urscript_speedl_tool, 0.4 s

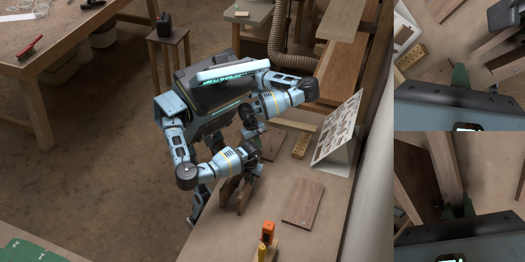R 176 1442 1194, 0 100 0, 92 0 -40, 18. L 239 1361 1350, 34 93 -16, -91 29 -29, 0. Base. Camera 2312, -3 68 73, 100 5 0

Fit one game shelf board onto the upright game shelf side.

speedl(in_tool([0.000, 0.000, -0.017, 0.00, 0.00, 0.00]), a=5) # right
rq_move(255) # right
speedl(in_tool([0.011, 0.001, -0.011, -0.07, -0.03, 0.11]), a=5) # left
rq_move(255) # left
set_base([0.000, 0.000, 0.000])
